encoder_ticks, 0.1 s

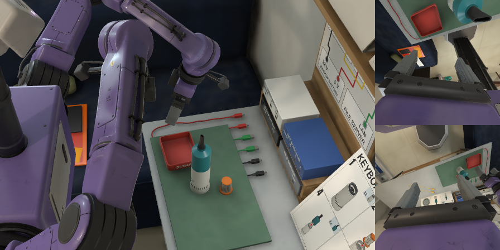R joints 140 14 92 96 100 120 -134, 291 42 513, 0 0 -100, 0 100 0, 94. L joints 146 62 31 116 -28 -108 -127, 385 317 266, -29 3 -96, -31 -95 7, 94. Torso joints 819. Camera 356 -673 1314, 4 66 -75, 100 -5 1
3644,2204,3097,3142,3181,3413,522,94,3712,2751,2398,3372,1731,824,608,94,819

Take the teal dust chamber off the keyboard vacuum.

3644,2204,3097,3141,3181,3414,521,94,3702,2853,2487,3401,1622,823,462,94,819
